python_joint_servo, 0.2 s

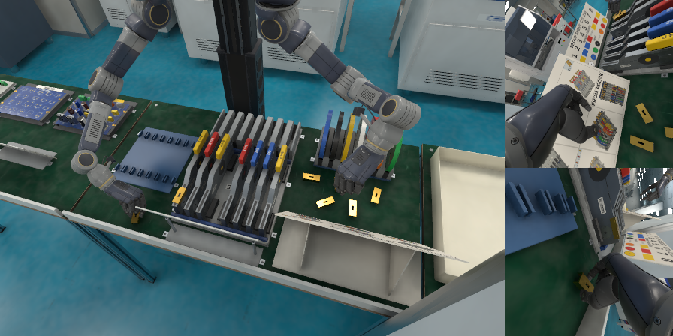R joints 34 54 -75 45 101 -60 -124, 604 -156 821, 46 13 -88, -28 96 0, 9, tips 15 29 124, 16 63 125, 6 44 71, -10 40 63, -21 39 56. L joints 82 56 -50 77 76 -91 -69, 439 503 1003, 12 12 -99, -71 70 0, 17, tips 15 -24 124, 15 -69 125, 6 -43 74, -10 -40 66, -22 -39 60. Torso joints 640. Base. Camera 927 424 1716, -55 -23 -80, -29 95 -7
right.servo_j([0.595, 0.943, -1.304, 0.785, 1.764, -1.053, -2.172])
right.gripper.move(0.009)
right.move_thumb(0.015, 0.029, 0.124)
right.move_index(0.016, 0.063, 0.125)
right.move_middle(0.006, 0.044, 0.071)
right.move_ring(-0.010, 0.040, 0.063)
right.move_little(-0.021, 0.039, 0.056)
left.servo_j([1.440, 0.971, -0.873, 1.342, 1.322, -1.593, -1.209])
left.gripper.move(0.017)
left.move_thumb(0.015, -0.024, 0.124)
left.move_index(0.015, -0.069, 0.125)
left.move_middle(0.006, -0.043, 0.074)
left.move_ring(-0.010, -0.040, 0.066)
left.move_little(-0.022, -0.039, 0.060)
torso.move(0.640)
base.move(0.000, 0.000, 0.000)

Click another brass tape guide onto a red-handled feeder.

right.servo_j([0.642, 0.983, -1.354, 0.893, 1.769, -1.052, -2.077])
right.gripper.move(0.000)
right.move_thumb(0.017, 0.041, 0.121)
right.move_index(0.017, 0.053, 0.122)
right.move_middle(0.006, 0.044, 0.069)
right.move_ring(-0.010, 0.040, 0.061)
right.move_little(-0.020, 0.040, 0.054)
left.servo_j([1.441, 0.971, -0.873, 1.343, 1.322, -1.593, -1.209])
left.gripper.move(0.018)
left.move_middle(0.006, -0.043, 0.073)
left.move_little(-0.021, -0.040, 0.059)
